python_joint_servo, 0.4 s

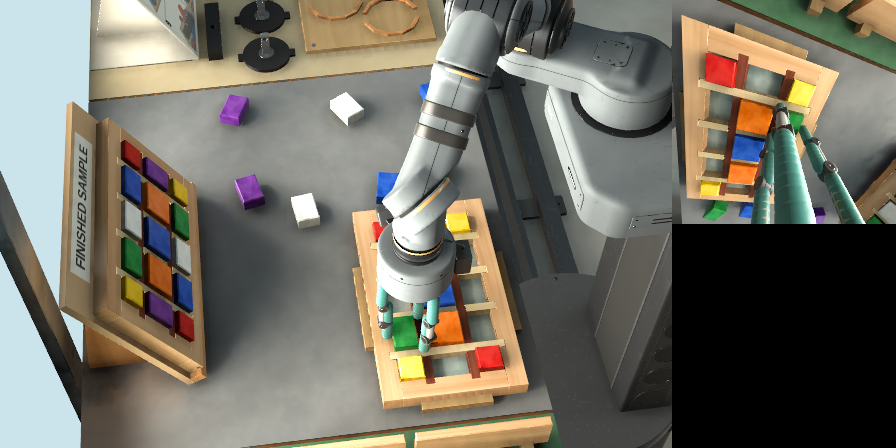R joints 31 -89 42 91 -15 54 -106, 419 267 41, 1 0 -100, 50 86 1, 48. Torso joints 762. Base. Camera 590 1051 1351, -5 -60 -80, -99 12 -2
arm.servo_j([0.543, -1.546, 0.729, 1.596, -0.261, 0.939, -1.851])
arm.gripper.move(0.048)
torso.move(0.762)
base.move(0.000, 0.000, 0.000)

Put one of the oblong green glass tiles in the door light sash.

arm.servo_j([0.544, -1.547, 0.733, 1.597, -0.257, 0.933, -1.851])
arm.gripper.move(0.042)
